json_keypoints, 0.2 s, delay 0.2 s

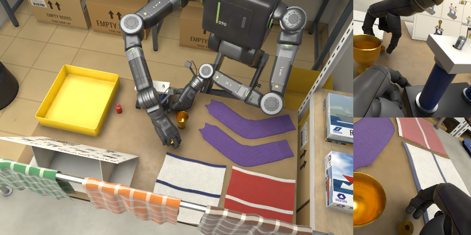R 562 -16 24, 0 3 -100, 34 94 3, 40, tips 15 19 124, 24 75 125, 7 74 125, -10 40 66, -22 39 60. L 405 -122 19, 30 -70 -64, -92 -39 0, 52, tips 15 -1 124, 15 -93 125, 6 -44 74, -10 -40 66, -21 -39 60. Base. Camera 1099 304 1173, -47 -26 -84, -50 87 1
{"right": {"points": [561.4, -20.3, 143.7, 551.6, -44.5, 22.8, 572.3, 12.0, 24.8], "thumb": [15.4, 19.2, 124.3], "index": [23.6, 74.6, 125.3], "middle": [6.7, 74.1, 125.3], "ring": [-9.8, 40.3, 66.1], "little": [-21.5, 38.9, 59.5]}, "left": {"points": [368.3, -37.1, 95.6, 371.4, -135.9, 18.6, 437.9, -107.4, 18.7], "thumb": [14.7, -1.0, 124.4], "index": [14.9, -92.7, 125.0], "middle": [6.3, -43.9, 73.7], "ring": [-9.7, -40.0, 66.1], "little": [-21.4, -39.1, 59.7]}, "base": [0.0, 0.0, 0.000]}

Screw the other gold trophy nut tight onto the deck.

{"right": {"points": [562.1, -20.0, 136.4, 552.5, -44.1, 15.5, 573.2, 12.2, 17.5], "thumb": [15.2, 18.5, 124.3], "index": [23.5, 74.8, 125.3], "middle": [6.7, 74.2, 125.3], "ring": [-9.8, 40.4, 65.9], "little": [-21.1, 39.4, 59.1]}, "left": {"points": [368.1, -37.1, 95.8, 379.0, -132.6, 18.7, 430.0, -110.7, 18.9], "thumb": [16.8, -37.1, 120.6], "index": [18.0, -54.1, 120.2], "middle": [6.4, -44.0, 69.0], "ring": [-9.7, -40.0, 61.3], "little": [-20.4, -40.1, 55.0]}}
